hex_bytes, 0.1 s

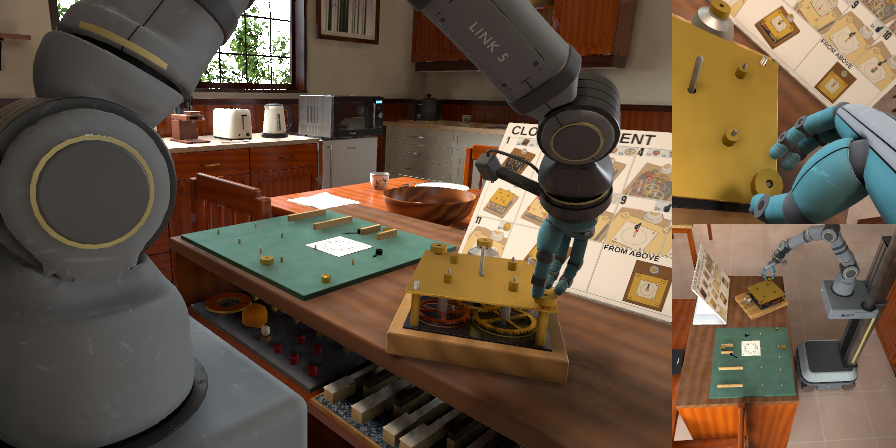R 248 215 536, -18 98 4, 72 10 68, 31, tips 13 17 104, 20 61 105, 5 61 105. Base. Camera 323, 0 26 97, 100 -1 0

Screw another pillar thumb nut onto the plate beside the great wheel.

8047FA7FD8987FE57F9CF800800800800800800800800800800800800
